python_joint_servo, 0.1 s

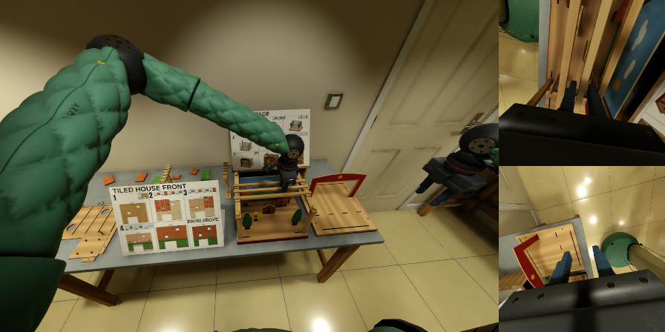R joints 87 107 -87 129 -90 89 112, 435 -621 292, 0 0 -100, -100 0 0, 40. L joints 108 4 -119 105 -79 60 5, 605 -198 191, 0 0 -100, 100 1 0, 21. Torso joints 757. Base. Camera 145 -16 721, 76 -7 -65, -9 -100 0
right.servo_j([1.517, 1.862, -1.519, 2.254, -1.565, 1.554, 1.960])
right.gripper.move(0.040)
left.servo_j([1.877, 0.063, -2.070, 1.841, -1.381, 1.041, 0.089])
left.gripper.move(0.021)
torso.move(0.757)
base.move(0.000, 0.000, 0.000)

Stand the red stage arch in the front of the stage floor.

left.servo_j([1.901, 0.075, -2.045, 1.850, -1.355, 1.065, 0.079])
